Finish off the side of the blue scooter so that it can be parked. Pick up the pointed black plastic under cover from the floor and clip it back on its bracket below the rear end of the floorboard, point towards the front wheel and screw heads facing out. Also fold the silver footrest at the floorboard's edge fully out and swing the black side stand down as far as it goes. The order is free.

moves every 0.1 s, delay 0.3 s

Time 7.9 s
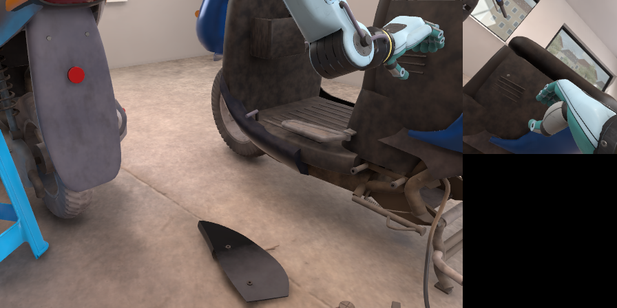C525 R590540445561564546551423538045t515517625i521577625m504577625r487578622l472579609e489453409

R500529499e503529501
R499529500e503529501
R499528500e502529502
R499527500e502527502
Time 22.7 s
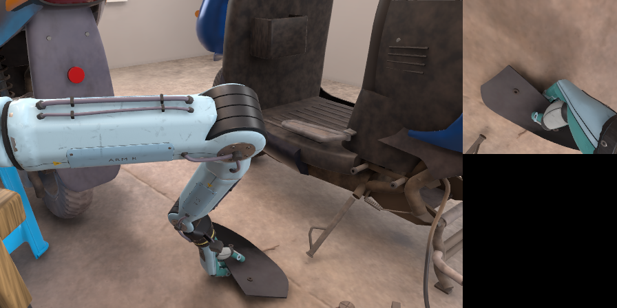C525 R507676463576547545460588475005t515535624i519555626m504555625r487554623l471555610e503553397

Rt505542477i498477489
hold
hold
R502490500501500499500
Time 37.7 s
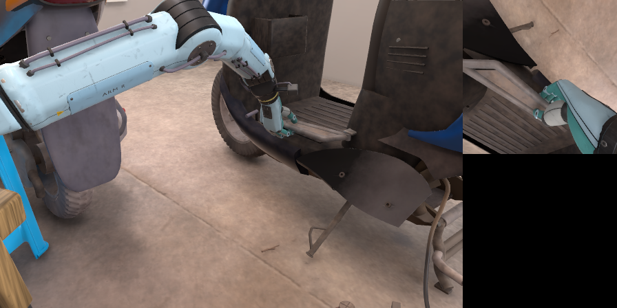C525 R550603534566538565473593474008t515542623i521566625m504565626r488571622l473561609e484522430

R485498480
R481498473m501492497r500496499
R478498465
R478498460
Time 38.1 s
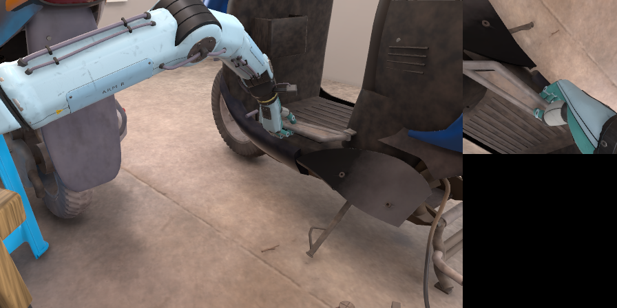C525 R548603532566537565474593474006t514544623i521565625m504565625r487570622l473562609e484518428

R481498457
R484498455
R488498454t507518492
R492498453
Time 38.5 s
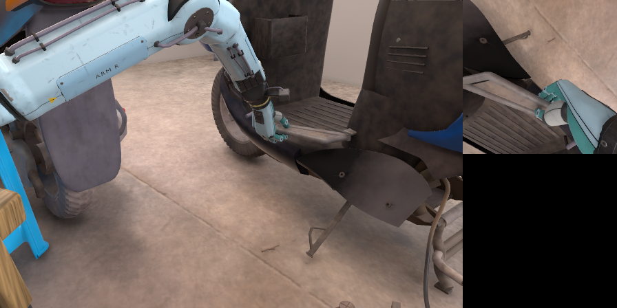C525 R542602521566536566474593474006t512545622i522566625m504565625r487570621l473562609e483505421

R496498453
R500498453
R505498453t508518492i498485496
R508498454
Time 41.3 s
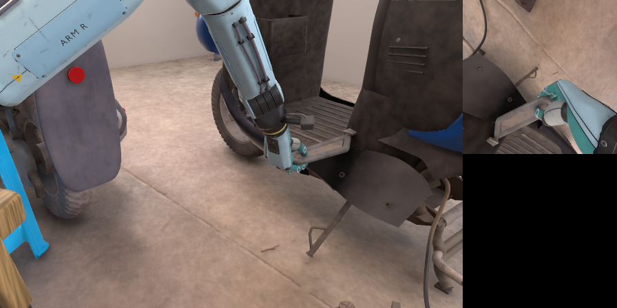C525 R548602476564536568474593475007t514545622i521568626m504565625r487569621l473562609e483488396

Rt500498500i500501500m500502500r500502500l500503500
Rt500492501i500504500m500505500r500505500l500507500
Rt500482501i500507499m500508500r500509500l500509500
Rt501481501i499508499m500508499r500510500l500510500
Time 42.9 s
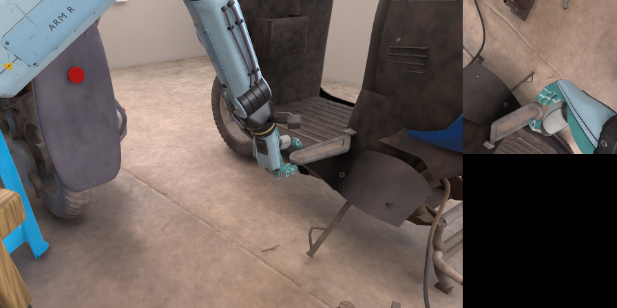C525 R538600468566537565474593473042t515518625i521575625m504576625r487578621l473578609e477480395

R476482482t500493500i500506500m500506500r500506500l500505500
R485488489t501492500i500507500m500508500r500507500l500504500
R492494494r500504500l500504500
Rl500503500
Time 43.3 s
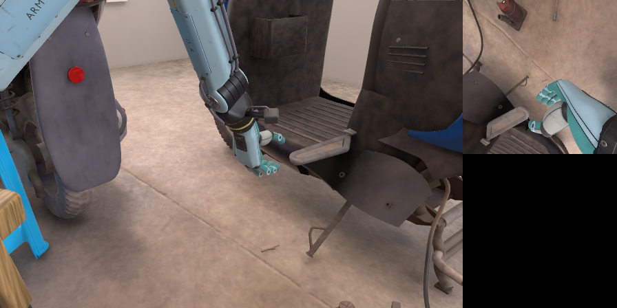C525 R528594460566537565474593473050t514515625i521579625m504579625r487581621l472582609e471473386

Rt500499500
hold
hold
hold
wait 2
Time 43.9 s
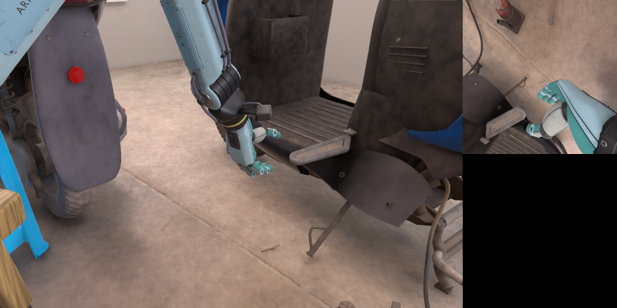C525 R526592459566538565473593473060t515509625i521584625m504584625r487585621l472587609e470471384

R500499499
hold
hold
hold
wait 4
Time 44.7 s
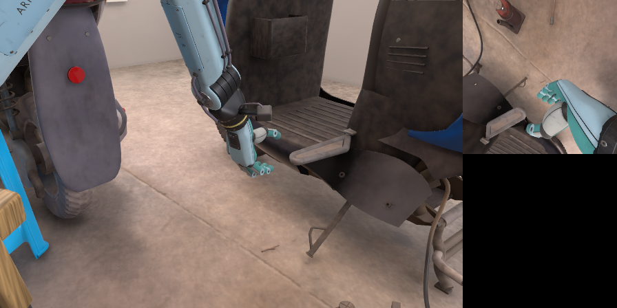C525 R526593459566538565473593473060t515509625i521584625m504584625r487585621l472587609e470471384

hold
hold
hold
hold
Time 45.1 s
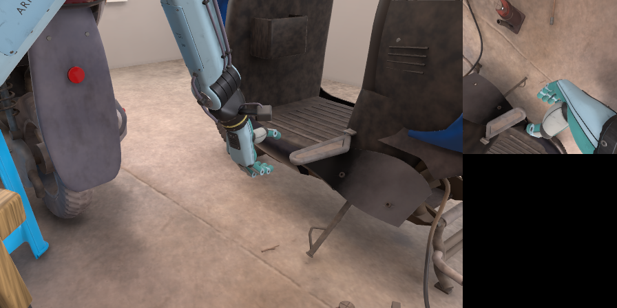C525 R526593459566538565473593473060t515509625i521584625m504584625r487585621l472587609e470471384

hold
hold
hold
hold
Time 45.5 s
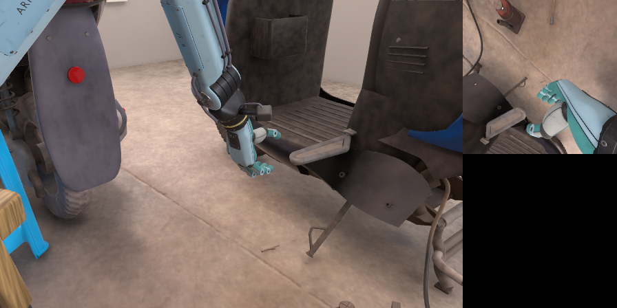C525 R526593459566538565473593473060t515509625i521584625m504584625r487585621l472587609e470471384

done
